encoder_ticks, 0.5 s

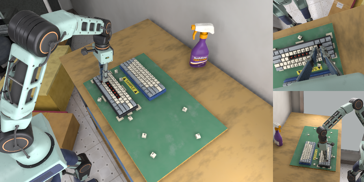R joints 6 32 38 100 -15 64 -143, 435 189 1040, -19 1 -98, 1 100 1, 15. Torso joints 420. Base. Camera 243 -511 1754, 30 56 -77, 83 -55 -8
2120,2412,2479,3186,1878,2777,422,15,420,0,0,2048

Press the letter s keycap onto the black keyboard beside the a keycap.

2119,2419,2477,3188,1872,2770,419,15,420,0,0,2048
